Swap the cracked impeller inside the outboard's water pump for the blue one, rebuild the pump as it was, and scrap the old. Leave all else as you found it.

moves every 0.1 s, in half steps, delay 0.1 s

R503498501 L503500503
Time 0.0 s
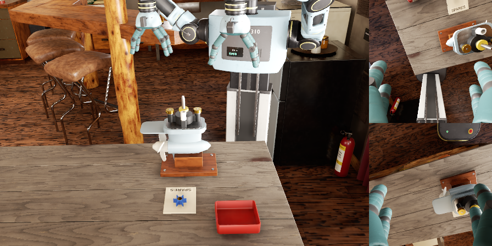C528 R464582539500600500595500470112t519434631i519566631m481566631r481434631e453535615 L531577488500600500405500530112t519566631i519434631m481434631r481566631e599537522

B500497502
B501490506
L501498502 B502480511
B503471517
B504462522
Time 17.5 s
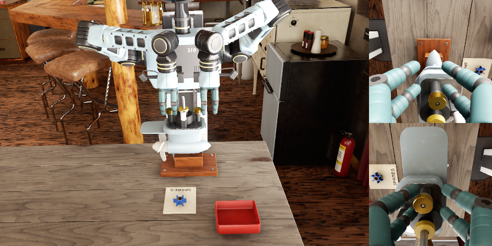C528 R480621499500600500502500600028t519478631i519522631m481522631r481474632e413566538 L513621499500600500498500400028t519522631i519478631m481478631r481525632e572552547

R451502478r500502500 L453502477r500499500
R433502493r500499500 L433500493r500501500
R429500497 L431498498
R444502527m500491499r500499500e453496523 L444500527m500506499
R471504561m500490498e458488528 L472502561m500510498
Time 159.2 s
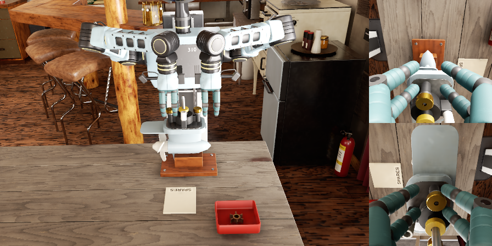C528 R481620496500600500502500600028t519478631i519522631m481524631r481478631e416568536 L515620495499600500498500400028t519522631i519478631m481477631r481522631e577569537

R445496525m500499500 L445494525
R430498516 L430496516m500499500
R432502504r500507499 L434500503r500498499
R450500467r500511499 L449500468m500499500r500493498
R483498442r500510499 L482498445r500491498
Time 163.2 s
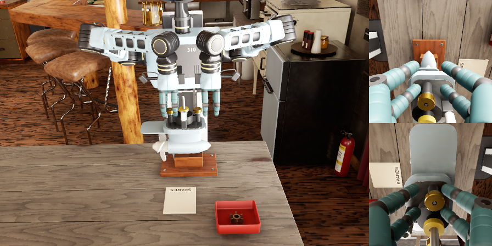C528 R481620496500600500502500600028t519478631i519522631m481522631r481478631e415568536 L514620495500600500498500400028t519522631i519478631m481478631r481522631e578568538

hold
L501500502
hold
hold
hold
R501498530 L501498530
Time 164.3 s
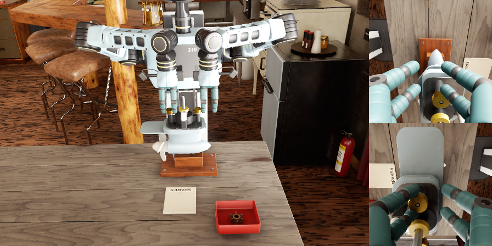C528 R479620501501600499501501600028t519478631i519522631m481522631r481474632e411567538 L512620500500600500498500400028t519522631i519478631m481478631r481522631e578568538

R436500480r500508498 L436500480
R465498446r500511498e518506487 L464496448r500492499
R513498450r500505499 L513498450r500494499
R553500476r500501500 L552502474r500498500
R569502489 L569502489
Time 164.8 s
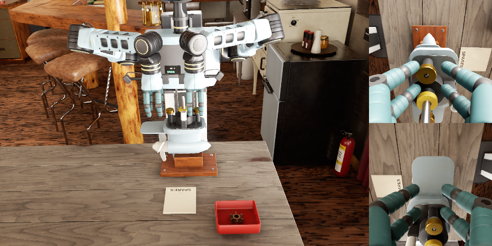C528 R468620496501600500502500600028t519478631i519522631m481522631r481478631e407569539 L501620495500600500498500400028t519522631i519477631m481478631r481523631e568567535

R567498494 L571500492
R555500524m500493499 L555502524m500509498
R529502559m500491498r500499500 L529504559m500511498
R488500556 L488500556m500504499
R452496530m500499500 L454496529
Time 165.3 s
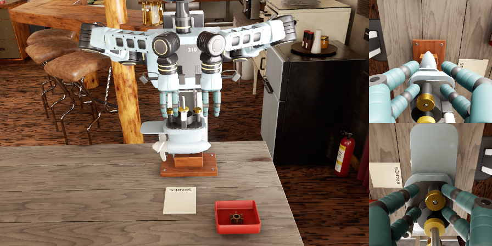C528 R481621497500600500502500600028t519478631i519522631m481523631r481479631e415568536 L515621496499600500498500400028t519522631i519478631m481478631r481522631e578568538

R434498514 L434496514m500499500
R430502510 L432500511
R443500480r500510499 L443500482r500495499
R468498444r500512499 L467498447r500491498
R512498449r500505499 L513498450
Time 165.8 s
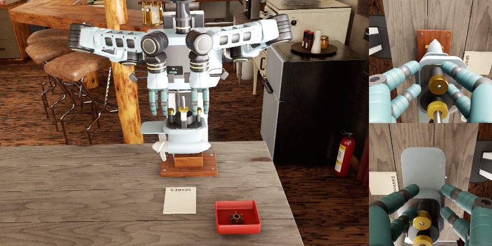C528 R471621500501600500502500600028t519478631i519522631m481522631r481474632e404568540 L504621499500600500498500400028t519522631i519478631m481478631r481526632e571567536

R548502476r500501500 L548502476r500498499e520502506
R568500491r500499500e557492481 L568502489
R568496496 L571500492r500501500
R557498525m500494499r500499500 L556502523m500509499
R531502559m500491498r500499500 L531502559m500510499
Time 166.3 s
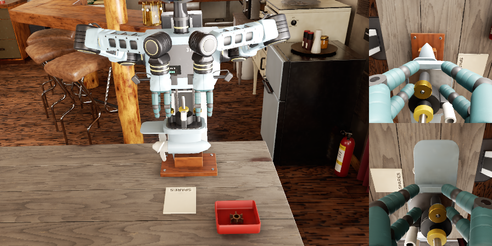C528 R477620494500600500502500600028t519478631i519522631m481529633r481479631e414569536 L510620493500600500498500400028t519522631i519478631m481470632r481521631e574568536

R487502554 L488500556m500504499
R451498528m500499500 L452496530m500501500
R434496514 L435496516m500499500
R431500511m500501500 L432500511
R444500479r500509498 L443500480r500494500
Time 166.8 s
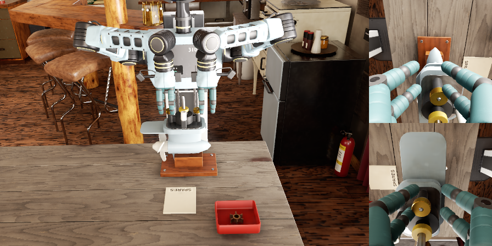C528 R477620500500600499502501600028t519478631i519522631m481522631r481470632e409568538 L510620499500600500499500400028t519522631i519478631m481479631r481527632e576567538

R469498446r500511498 L467498447r500490499
R510498449r500505499 L511498451r500494499
R547502477r500501500 L548502476r500498500
R568502489 L568502489
R567498494r500499500 L571498492r500501500
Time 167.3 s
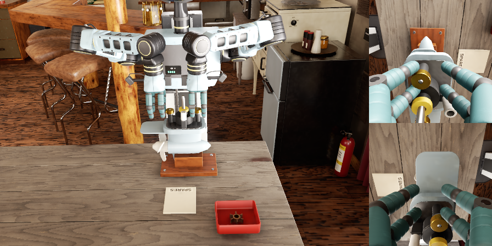C528 R471621494500600500502500600028t519478631i519522631m481522631r481479631e409569537 L504621493499600501498501400028t519522631i519477631m481475631r481521631e570568535

R557498525m500494499e531488495 L561500523m500509499
R535502559m500489499 L535502559m500511498
R490500555m500494499 L490502555m500505499
R452498530m500498500 L451496528m500501500e469488494
R432496515m500501500 L430496516m500499500
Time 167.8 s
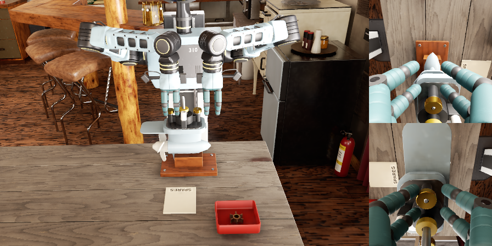C528 R481621499500600500502500600029t519477631i519522631m481521631r481478631e413567537 L515621499499600500498500400028t519522631i519478631m481479631r481522631e580568539

R428500510m500501500r500502500 L432498511
R437502478r500509499 L436498480
R458500445r500512498 L454498446r500492499
R504498450 L503498453
R550500480r500502500 L551502477r500497500
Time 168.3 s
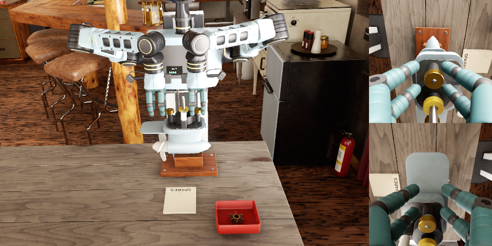C528 R469620497501600500502500600028t519478631i519522631m481522631r481477631e405569540 L502620496500600500498500400028t519522631i519478631m481478631r481524631e568567535

R573500491r500499500 L574502489
R570498490 L573500487r500501500
R555498501m500495499 L557500501m500509499r500501500
R535502519m500490498 L534502522m500511498
R509502529 L509502531m500505499
